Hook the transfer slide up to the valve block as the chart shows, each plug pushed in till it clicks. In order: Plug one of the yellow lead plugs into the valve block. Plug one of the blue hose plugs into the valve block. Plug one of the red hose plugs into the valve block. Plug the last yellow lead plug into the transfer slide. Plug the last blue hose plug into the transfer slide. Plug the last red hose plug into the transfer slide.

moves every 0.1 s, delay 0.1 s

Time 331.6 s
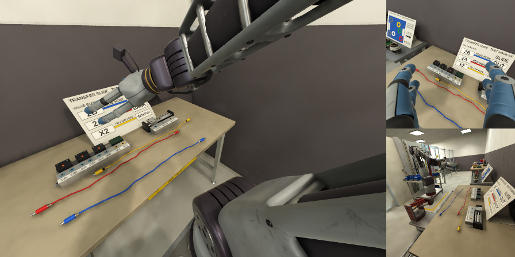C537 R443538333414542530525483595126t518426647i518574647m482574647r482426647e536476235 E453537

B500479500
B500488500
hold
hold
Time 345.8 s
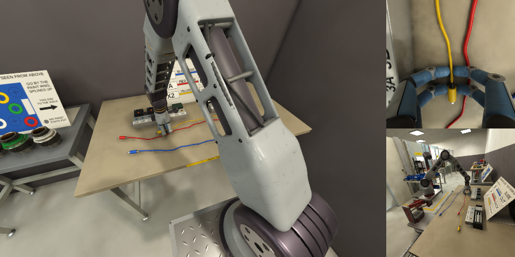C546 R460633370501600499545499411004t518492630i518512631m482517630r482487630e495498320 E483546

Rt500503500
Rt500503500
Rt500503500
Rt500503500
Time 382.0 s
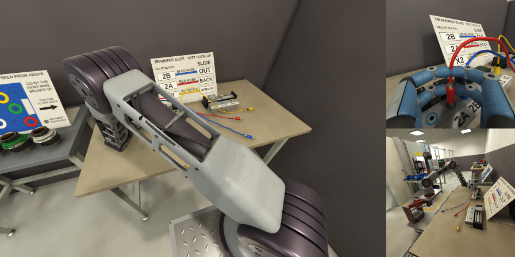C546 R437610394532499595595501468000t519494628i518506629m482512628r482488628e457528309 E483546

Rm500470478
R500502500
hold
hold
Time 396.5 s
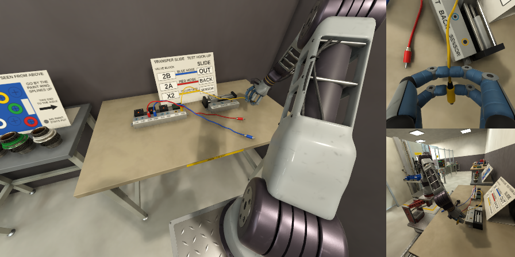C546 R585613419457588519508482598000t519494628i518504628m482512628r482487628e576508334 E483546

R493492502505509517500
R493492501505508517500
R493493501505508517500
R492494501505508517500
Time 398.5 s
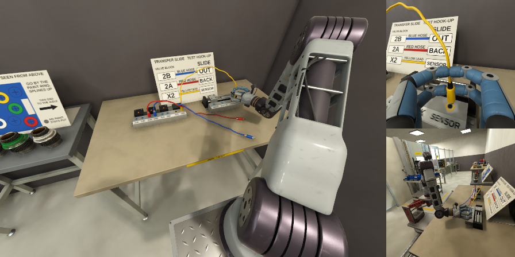C546 R564605434442504582582500558000t519494628i518504628m482512628r482487628e580519340 E483546

hold
hold
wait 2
R500504500500500501500
R499508500500500503500
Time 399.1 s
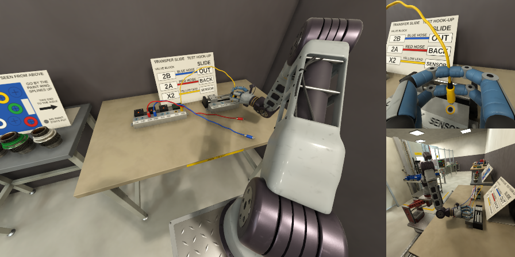C546 R563605435442504582582500558000t519494628i518504628m482512628r482487628e579520341 E483546

R499510500500500503500
R499509500501500503500
R499508500
R499507500
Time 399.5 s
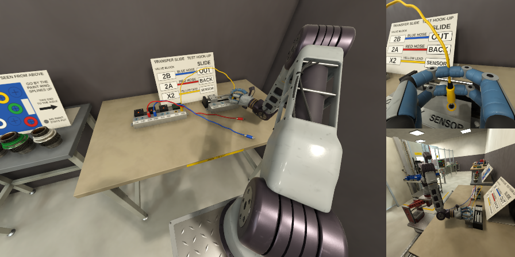C546 R563609434442501582582503558000t519494628i518504628m482512628r482487628e580524343 E483546

R500505500
R500505500
R500504500
hold
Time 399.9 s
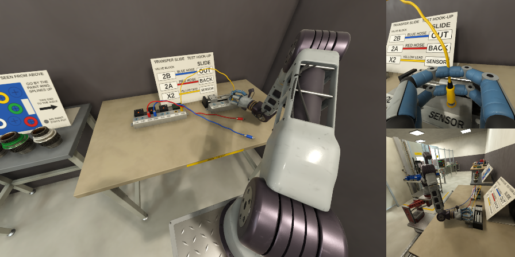C546 R563611434442500582582503558000t519494628i518504628m482512628r482487628e581526344 E483546

hold
hold
hold
hold
R501503499500500501500
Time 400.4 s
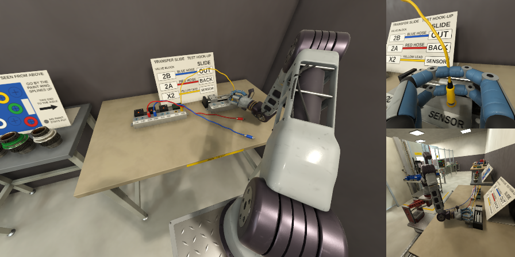C546 R563611435442500582582503558000t519494628i518504628m482512628r482487628e581526344 E483546

R501504499
R501505499500500501500
R501507499
R501509499
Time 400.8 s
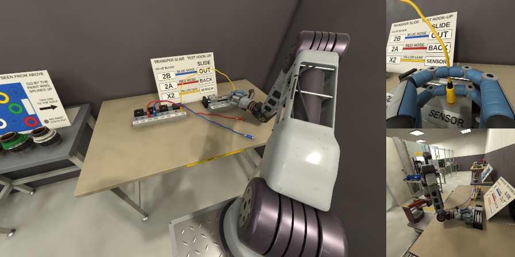C546 R563611434442500582582504558000t519494628i518504628m482512628r482487628e581527344 E483546

R500510500
R500511500
R500509500
hold
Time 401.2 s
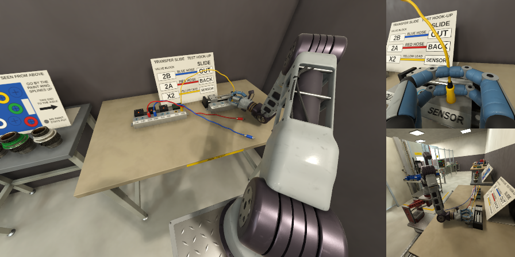C546 R563613434442499582582504558000t519494628i518504628m482511628r482487628e581528345 E483546

R500509499
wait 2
R500505500
R500502500
R500500500
R500498500
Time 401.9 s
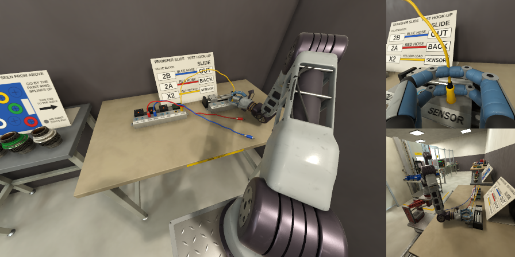C546 R563613434442500582582504558000t519494628i518504628m482511628r482487628e581528344 E483546

R500497500
hold
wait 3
R500498500
R500499500t499516488i500475479m500472480r500529480
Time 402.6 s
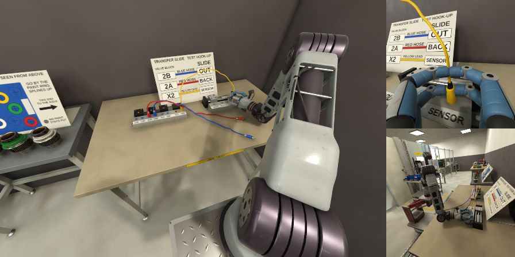C546 R563613434442499582582504558000t519494628i518504628m482512628r482487628e581527344 E483546

R500500500t500505495i500489491m500485491r500516491
R500501500t500490501i500509501m500503500r500499500
Rt500485503i500517502m500509502r500492502
R500501500t500484504i500520503m500510502r500491502
Rt500490502i500516502m500510502r500491502
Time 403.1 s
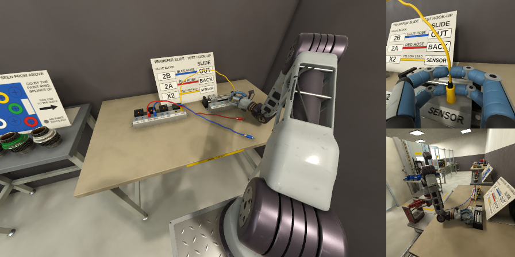C546 R563613434442499582582504558000t519490628i518506628m482513629r482486629e581528344 E483546

Rt500497500i500506501m500504501r500496501
Rt500501499i500501500r500499500
R504500495i500498500m500498500r500501500
R510498485i500498500
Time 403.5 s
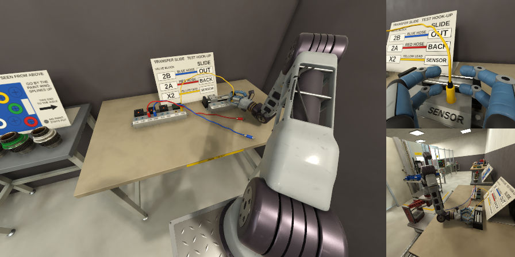C546 R564613434442500582582504558030t519477631i518523631m482523631r482477631e581528344 E483546

R517492476498499499500m500499500r500501500
R520484471494497498500r500501500
R519478471491494496500
R514479473488492494500
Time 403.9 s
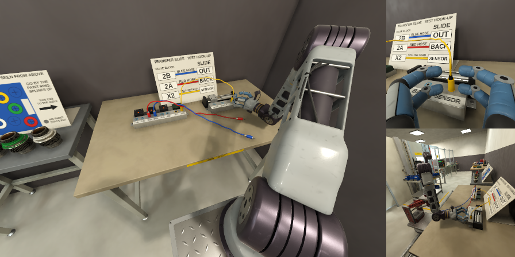C546 R570609425441504581581505559026t519479630i518521631m482521631r482478631e586521338 E483546

R508483475487491493500
R503489476486490492500
R501495478486491491500
R500497479486492490500
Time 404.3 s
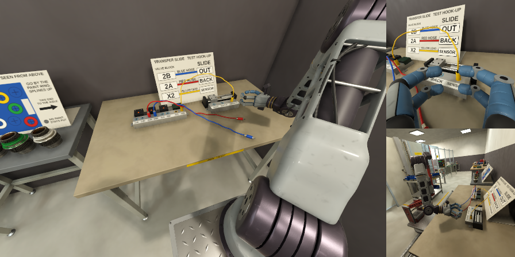C546 R573603413433524570573510567026t519479630i518521631m482521631r482479631e587507327 E483546

R499498479487492489500
R499499480487493489500
R498500480487493488500
R497501480488493487500
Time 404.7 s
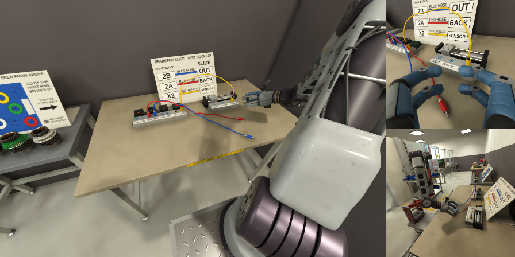C546 R573602404431546556567513573026t519479630i518521631m482521631r482479631e583498320 E483546

R497502481489494487500
R497502481489494486500
R497502481489494485500
R498502481490495485500
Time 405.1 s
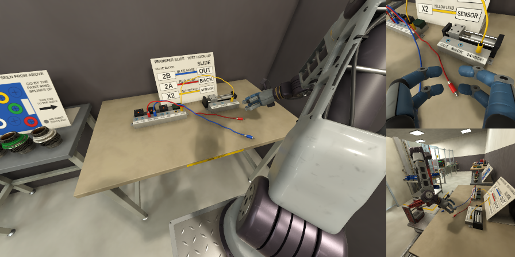C546 R572604395438567540563513577026t519479630i518521631m482521631r482479631e577491316 E483546

R497503480491495485500
R497503479492495485500
R497503479492495484500
R498503478492494484500
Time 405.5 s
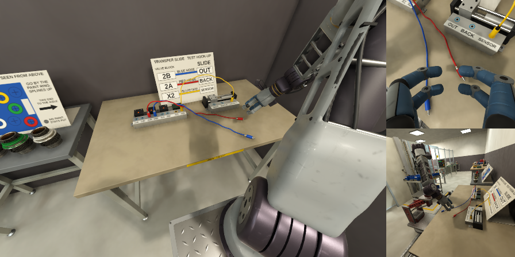C546 R571605386452584525559510580026t519479630i518521631m482521631r482479631e569485311 E483546

R497504477493494484500
R497505476494494483500
R497506473495494483500
R497508470495493484500
